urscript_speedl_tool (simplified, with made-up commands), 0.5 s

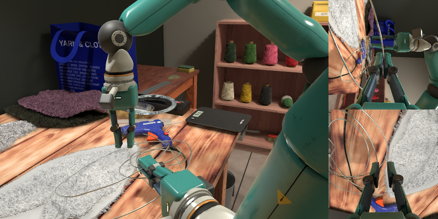R -100 303 568, 2 100 -9, -100 2 8, 16. L -37 274 417, -53 0 85, 0 -100 -1, 1. Camera 446, -1 37 93, 100 2 0

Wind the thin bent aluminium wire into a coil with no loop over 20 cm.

right: speedl(in_tool([-0.022, 0.021, -0.088, 0.05, 0.04, 0.43]), a=5)
right: rq_move(205)
left: speedl(in_tool([0.000, 0.000, 0.000, 0.00, 0.00, 0.00]), a=5)
left: rq_move(255)
